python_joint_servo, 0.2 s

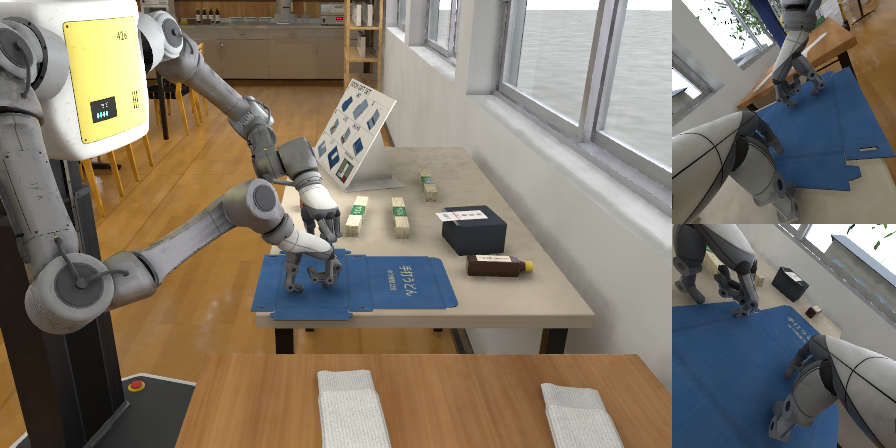R joints 27 27 -60 113 11 -71 45, 531 -14 5, 2 1 -100, 86 51 3, 23, tips 15 24 122, 17 78 123, 6 47 80, -11 44 71. L joints 16 52 -53 124 23 -44 27, 498 156 10, 12 -11 -99, -70 69 -17, 29, tips 14 -18 123, 17 -79 123, 6 -47 80, -11 -44 71. Torso joints 744. Base. Camera 840 -989 573, -24 89 -39, 97 26 0
right.servo_j([0.480, 0.474, -1.049, 1.974, 0.192, -1.233, 0.778])
right.gripper.move(0.023)
right.move_thumb(0.015, 0.024, 0.122)
right.move_index(0.017, 0.078, 0.123)
right.move_middle(0.006, 0.047, 0.080)
right.move_ring(-0.011, 0.044, 0.071)
left.servo_j([0.273, 0.906, -0.926, 2.162, 0.395, -0.760, 0.466])
left.gripper.move(0.029)
left.move_thumb(0.014, -0.018, 0.123)
left.move_index(0.017, -0.079, 0.123)
left.move_middle(0.006, -0.047, 0.080)
left.move_ring(-0.011, -0.044, 0.071)
torso.move(0.744)
base.move(0.000, 0.000, 0.000)

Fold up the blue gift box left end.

right.servo_j([0.467, 0.469, -1.055, 1.958, 0.172, -1.211, 0.783])
right.gripper.move(0.022)
right.move_thumb(0.015, 0.024, 0.124)
right.move_index(0.017, 0.078, 0.124)
right.move_middle(0.006, 0.047, 0.081)
left.servo_j([0.278, 0.909, -0.919, 2.179, 0.397, -0.771, 0.476])
left.gripper.move(0.014)
left.move_thumb(0.016, -0.026, 0.122)
left.move_index(0.016, -0.079, 0.124)
left.move_ring(-0.012, -0.044, 0.072)
